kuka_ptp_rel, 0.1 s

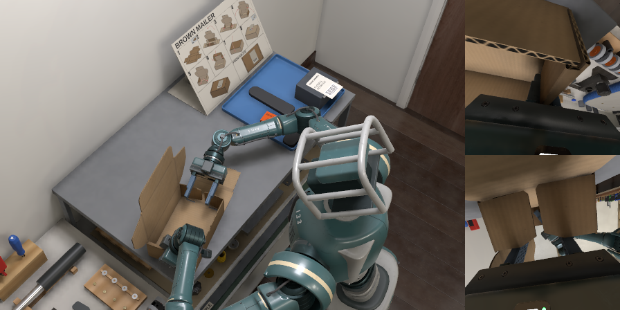R joints 57 37 -69 88 -44 51 -79, 466 6 78, -11 96 -25, -99 -12 -1, 59. L joints 77 54 -86 122 -127 81 -104, 465 211 30, 45 5 -89, -10 99 1, 10. Torso joints 296. Base. Camera -81 859 1666, 27 -53 -80, -88 -47 2

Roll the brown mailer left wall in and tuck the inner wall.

R: GRIP(60.3)
L: PTP_REL {A1 -0.08, A2 0.10, A3 -0.06, A4 0.11, A5 -0.11, A6 -0.06, A7 0.05}
L: GRIP(4.7)
